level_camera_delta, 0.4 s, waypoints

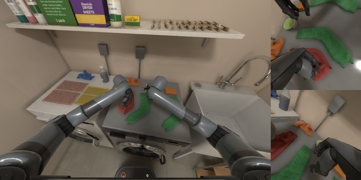R 109 519 468, -1 100 0, -2 0 100, 37, tips 16 20 123, 26 74 125, 6 74 125, -15 74 121. L -88 577 395, -38 85 -36, -62 -52 -58, 0, tips 17 -45 120, 25 -59 125, 6 -57 124, -13 -51 121. Base. Head 0 46. Camera 1477, 0 72 70, 100 0 0

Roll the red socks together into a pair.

R501500501501499500500t500500500i500499500m500499500r500500500 L508512508489499511500t504477488i498519492m500509496r500499500 B500500500
